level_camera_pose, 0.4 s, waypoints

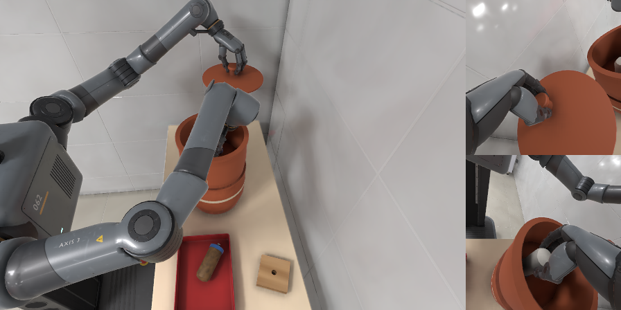R -63 577 558, 1 100 1, -82 1 58, 39, tips 16 21 124, 26 76 125, 6 76 124, -13 40 61. L 7 480 877, 9 100 -4, -91 10 40, 19, tips 17 -29 123, 25 -65 125, 6 -64 124, -14 -58 121. Camera 908, 1 74 68, 100 -2 0
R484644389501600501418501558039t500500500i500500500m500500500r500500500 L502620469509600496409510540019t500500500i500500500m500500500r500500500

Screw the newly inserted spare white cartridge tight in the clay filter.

R484644389501600500488500599024t505540485i498476494m500477492r500501497 L502619469509600496409510540004t506464484i498525490m500515493
